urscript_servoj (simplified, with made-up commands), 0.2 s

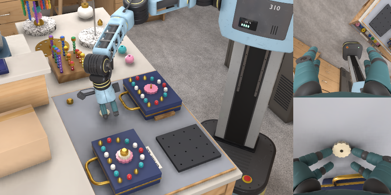R joints 80 50 -92 57 -82 83 -34, 540 -390 9, -11 13 -99, -77 -64 0, 38, tips 19 -27 111, 19 27 111, -19 27 112, -19 -27 112. L joints 145 38 -126 84 -50 98 -55, 473 234 343, 0 0 -100, 0 -100 0, 112, tips 19 66 131, 19 -66 131, -19 -66 131, -19 66 131. Torso joints 617. Base. Camera 1408 129 920, -71 -31 -64, -42 90 3
right: servoj([1.3952, 0.8767, -1.6106, 1.0021, -1.4284, 1.4541, -0.5910])
right: rq_move(168)
right: set_thumb([0.019, -0.027, 0.111])
right: set_index([0.019, 0.027, 0.111])
right: set_middle([-0.019, 0.027, 0.112])
right: set_ring([-0.019, -0.027, 0.112])
left: servoj([2.5311, 0.6706, -2.1950, 1.4711, -0.8794, 1.7128, -0.9562])
left: rq_move(0)
left: set_thumb([0.019, 0.066, 0.131])
left: set_index([0.019, -0.066, 0.131])
left: set_middle([-0.019, -0.066, 0.131])
left: set_ring([-0.019, 0.066, 0.131])
set_torso([0.617])
set_base([0.000, 0.000, 0.0000])

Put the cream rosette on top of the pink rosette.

right: servoj([1.3907, 0.8719, -1.6105, 0.9932, -1.4246, 1.4534, -0.5975])
right: rq_move(181)
right: set_thumb([0.019, -0.024, 0.109])
right: set_index([0.019, 0.024, 0.109])
right: set_middle([-0.019, 0.025, 0.110])
right: set_ring([-0.019, -0.024, 0.110])
left: servoj([2.5306, 0.6690, -2.1946, 1.4688, -0.8790, 1.7137, -0.9567])
set_base([0.000, 0.000, -0.0001])
